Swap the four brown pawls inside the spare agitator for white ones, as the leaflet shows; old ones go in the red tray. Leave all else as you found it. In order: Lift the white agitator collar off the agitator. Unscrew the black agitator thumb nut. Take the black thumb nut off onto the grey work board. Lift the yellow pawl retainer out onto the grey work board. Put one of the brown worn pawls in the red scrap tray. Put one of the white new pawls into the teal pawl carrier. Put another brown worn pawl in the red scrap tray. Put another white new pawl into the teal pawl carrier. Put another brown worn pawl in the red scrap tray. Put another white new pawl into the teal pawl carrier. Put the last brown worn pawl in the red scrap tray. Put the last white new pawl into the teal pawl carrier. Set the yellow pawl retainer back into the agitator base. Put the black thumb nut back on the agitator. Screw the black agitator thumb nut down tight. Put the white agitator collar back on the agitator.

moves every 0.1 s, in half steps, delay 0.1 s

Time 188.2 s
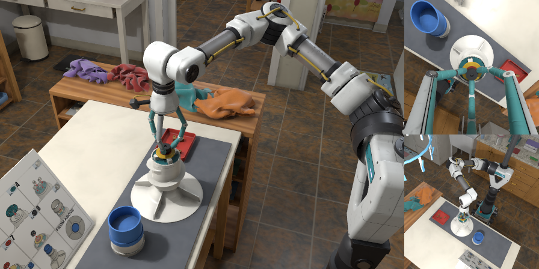C539 R476692465500600500515500599028t500480699i519510700m483511700e553614516

R501498498500368500500i502501500e496526509
R501498498500358500500m498502500
R502498496500354500500t500499500i501501500m498501500
R503498497500354500500e496526509
R502498496500354500500t500499500
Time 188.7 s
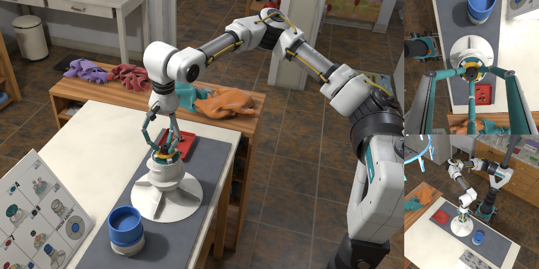C539 R476692465500600500427500569035t500476699i521511700m480512700e552619518

R502496496500354500500
R502498496500352500500e497526507
R501498498500352500500
R503498499500352500500e496522505
R502498496500354500500
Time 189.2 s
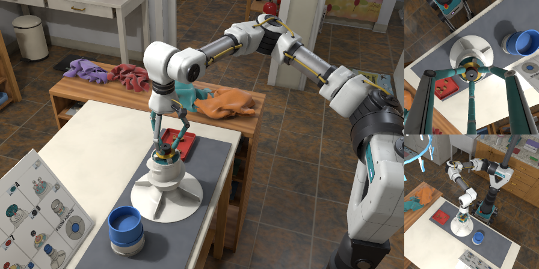C539 R476692465500600500404500470036t500476699i521512700m479512700e551624519

R502498496502354501500e497518503
R502498496502354501500
R502496496500352500500
R503498497500352500500e495520502
R503498499500354500500
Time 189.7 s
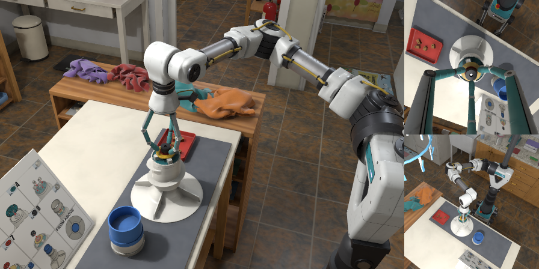C539 R476692465500600500479500402036t500476699i521512700m479512700e550628519

R501498498502354501500
R502498496502354501500e498520504
R502498496502352501500
R501496498500352500500e496514500
R503498497500352500500
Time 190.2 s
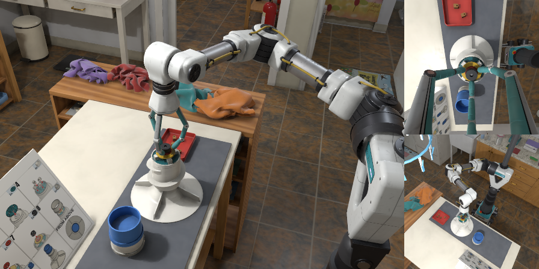C539 R476692465500600500574500433036t500476699i521512700m479512700e549632520

R503498499500354500500
R503498497500354500500e497512501
R502498496500364500500
R502498496502380501500
R502498496502412501500
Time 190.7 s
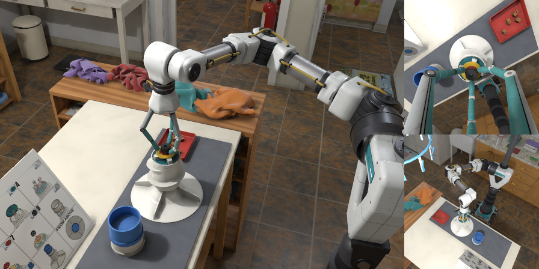C539 R476692465500600500596500529036t500476699i521512700m479512700e549634520

R501496498500450500500
R501496498500478500500
hold
hold
hold
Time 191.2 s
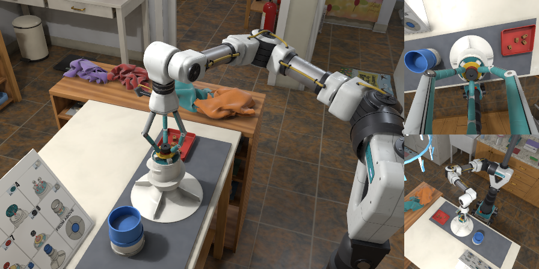C539 R476692465500600500582500557036t500476699i521512700m479512700e548636520

R503498497500510500500t500502500i497499500m503498499
R503498497500522500500t500508500i495498500m505497499
R503498497500548500500t500510500i495498500
R502498496500572500500t500500501i495497500m504498500e504490500
R501498498500602500500t500503498i495497498m504497499
R503498499500626500500t500510496i487493495m510493496
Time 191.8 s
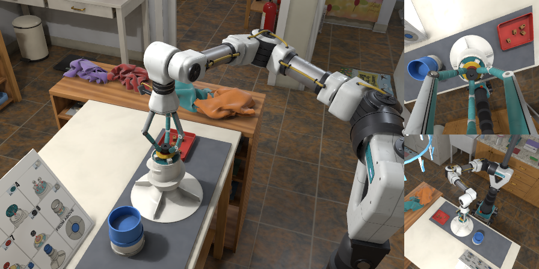C539 R476692465500600500593500537027t500481700i518510700m483510699e548635520

R502498496500640500500t500514495i484493494m513491495
R502496496500646500500i485494495m513490495e503484499
R502496496502646501500
R503496497502646501500i484492494m514489494
R502496496500646500500t500514496i482492494m516488494e503484499
